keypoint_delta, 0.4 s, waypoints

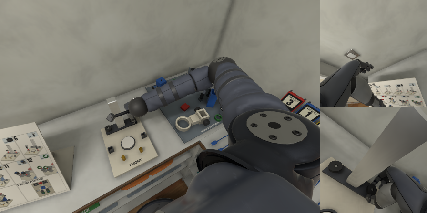R -141 598 416, -1 100 -1, -45 0 89, 15, tips 15 26 125, 15 67 126, 7 45 69, -10 42 62, -22 41 56. L -475 201 176, 0 100 0, 65 0 -76, 96, tips 15 12 123, 21 -106 124, 4 -106 125, -13 -107 122, -28 -104 102. Base. Head -40 50. Camera 644, 0 77 64, 100 0 0

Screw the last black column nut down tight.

R500500500502499495497499503t492497499i508502500m500500500r500500499l500500500 L500500500 E500499
